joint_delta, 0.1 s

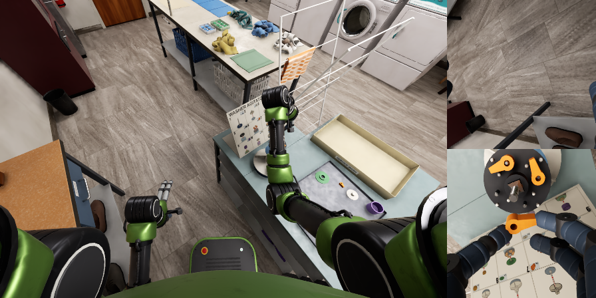R joints -3 24 104 -45 -110 -117, 592 -271 296, 9 -3 -100, -15 99 -5, 18, tips 0 -18 145, 12 20 147, -12 15 145. L joints 2 -36 144 0 -108 -2, 316 225 192, 64 -1 -77, -77 1 -64, 126, tips 0 75 145, 12 -74 147, -12 -74 147. Torso joints 702. Base. Camera 102 -1 915, 54 -2 -84, -3 -100 0

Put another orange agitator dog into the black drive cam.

R502498452561536450485t500504498i500493498m500500500 L501499502500500499500 B500500500
